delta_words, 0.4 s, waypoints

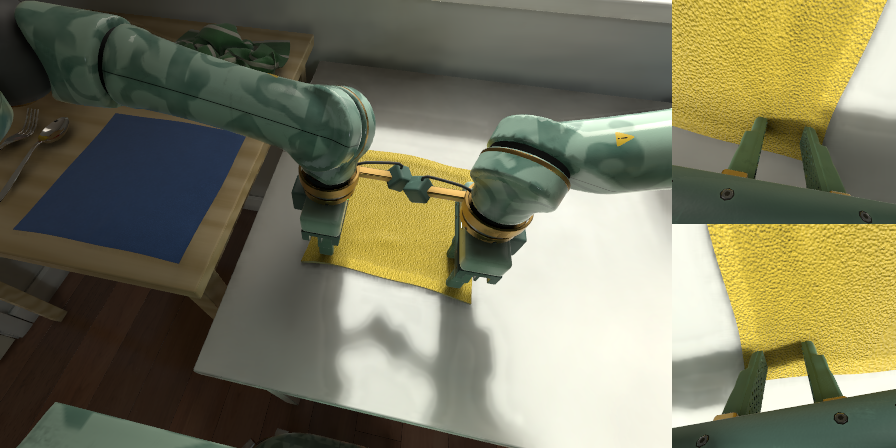R 171 427 201, 0 100 0, 20 0 98, 36. L -10 428 253, -1 100 0, -20 0 -98, 34. Base. Head 12 57. Camera 447, 0 84 54, 100 0 0

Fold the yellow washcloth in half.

R right 3 up 18 away 9 cw 1 L right 2 up 19 away 9 tipnear 1 B500500500
